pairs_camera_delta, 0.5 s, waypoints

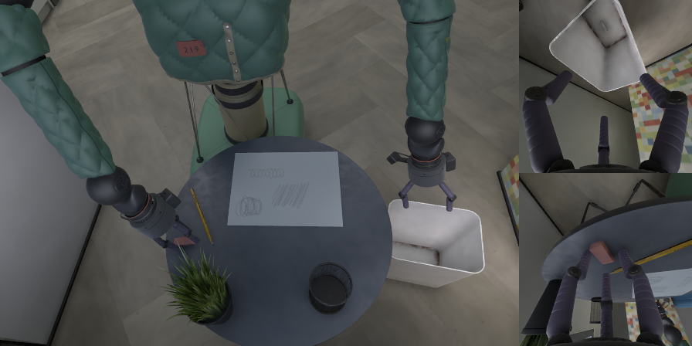R -177 155 819, 43 55 72, -21 -72 67, 47. L 444 71 909, 34 70 62, 37 -71 60, 102. Camera 1259, -10 -52 -85

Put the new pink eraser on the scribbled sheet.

R: position x=+0 y=+0 z=+0 rotation rx=-0.1 ry=+0.0 rz=+0.0 grip=-39 | L: position x=+0 y=+0 z=+0
